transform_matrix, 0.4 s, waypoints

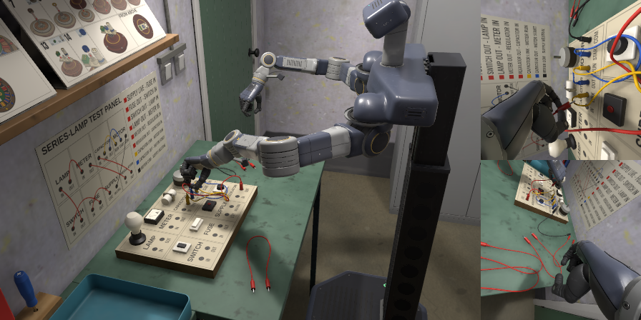R 556 -260 159, 0 0 -100, 50 87 0, 10, tips 18 29 106, 18 64 108, 6 43 74, -10 40 66, -21 39 60. L 628 264 119, 38 56 -73, -83 56 0, 0, tips 18 -36 105, 19 -56 107, 6 -45 62, -10 -42 56, -22 -42 51. Base. Camera 80 1294 874, 29 -82 -50, -95 -30 -5
right matrix: -0.865 0.501 0.003 0.556 0.501 0.865 0.001 -0.260 -0.003 0.002 -1.000 0.159; gripper: 0.010; thumb: 0.018 0.029 0.106; index: 0.018 0.064 0.108; middle: 0.006 0.043 0.074; ring: -0.010 0.040 0.066; little: -0.021 0.039 0.060
left matrix: -0.414 -0.825 0.384 0.628 -0.605 0.565 0.562 0.264 -0.680 0.000 -0.733 0.119; gripper: 0.000; thumb: 0.018 -0.036 0.105; index: 0.019 -0.056 0.107; middle: 0.006 -0.045 0.062; ring: -0.010 -0.042 0.056; little: -0.022 -0.042 0.051
base: 0.000 0.000 0.000

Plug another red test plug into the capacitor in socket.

right matrix: -0.865 0.501 0.003 0.556 0.501 0.865 0.001 -0.260 -0.002 0.002 -1.000 0.160; thumb: 0.017 0.029 0.105; index: 0.017 0.064 0.108; middle: 0.006 0.043 0.073
left matrix: -0.370 -0.802 0.470 0.671 -0.499 0.598 0.627 0.307 -0.784 -0.003 -0.621 0.077; thumb: 0.020 -0.049 0.098; index: 0.021 -0.044 0.100; middle: 0.006 -0.044 0.063; ring: -0.010 -0.043 0.056
